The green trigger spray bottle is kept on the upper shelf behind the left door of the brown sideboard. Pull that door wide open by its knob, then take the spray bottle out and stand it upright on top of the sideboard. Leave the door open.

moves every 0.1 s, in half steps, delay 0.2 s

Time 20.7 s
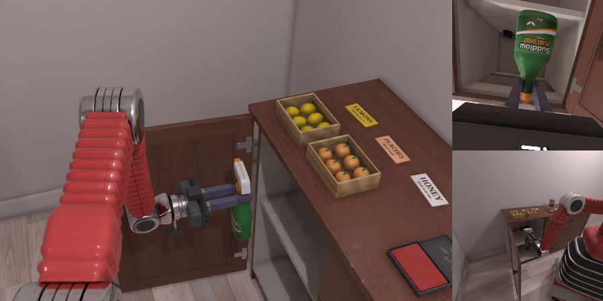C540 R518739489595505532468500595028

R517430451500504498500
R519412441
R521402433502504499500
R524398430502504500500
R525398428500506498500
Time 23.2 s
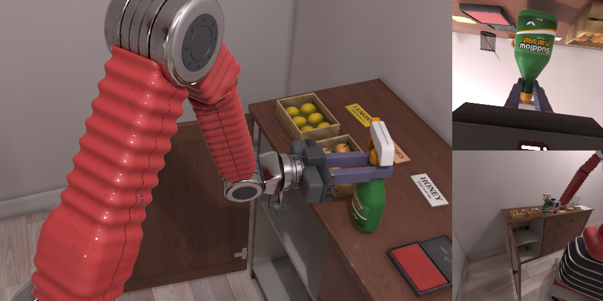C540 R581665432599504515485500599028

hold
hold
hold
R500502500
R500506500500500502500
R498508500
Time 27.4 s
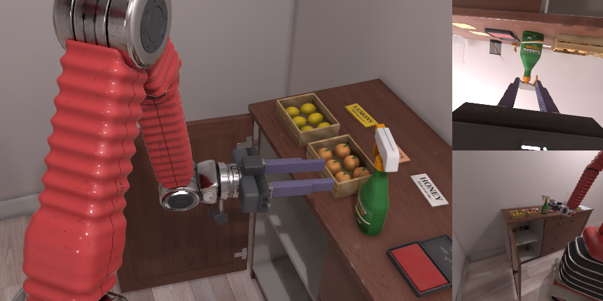C540 R551667428599506515485500599044

done
